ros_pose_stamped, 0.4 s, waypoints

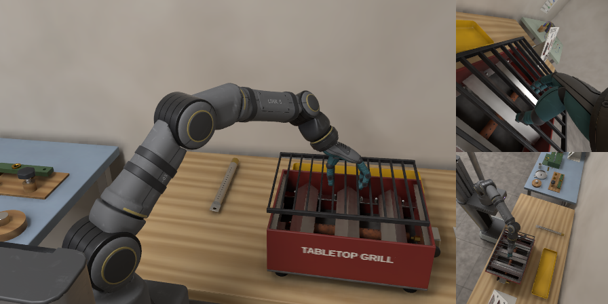R 492 -391 1018, 0 0 -100, 3 -100 0, 53, tips 13 8 105, 19 74 106, 5 74 105. Base. Camera -502 -377 1621, 85 23 -47, 23 -97 -4
pose: {position: {x: 0.4919, y: -0.3908, z: 1.0182}, orientation: {x: -1.000, y: -0.016, z: 0.000, w: 0.001}}
gripper: {position: 0.0526}
thumb: {thumb_x: 0.0132, thumb_y: 0.0085, thumb_z: 0.1046}
index: {index_x: 0.0194, index_y: 0.0737, index_z: 0.1056}
middle: {middle_x: 0.0055, middle_y: 0.0736, middle_z: 0.1052}
base: {forward: 0.0000, left: 0.0000, turn_left: 0.000}

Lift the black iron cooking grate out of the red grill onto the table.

pose: {position: {x: 0.5117, y: -0.2363, z: 1.0214}, orientation: {x: -0.973, y: -0.230, z: -0.001, w: -0.001}}
gripper: {position: 0.0377}
thumb: {thumb_x: 0.0161, thumb_y: 0.0474, thumb_z: 0.0927}
index: {index_x: 0.0181, index_y: 0.0536, index_z: 0.1036}
middle: {middle_x: 0.0050, middle_y: 0.0526, middle_z: 0.1002}
base: {forward: 0.0002, left: 0.0003, turn_left: 0.000}
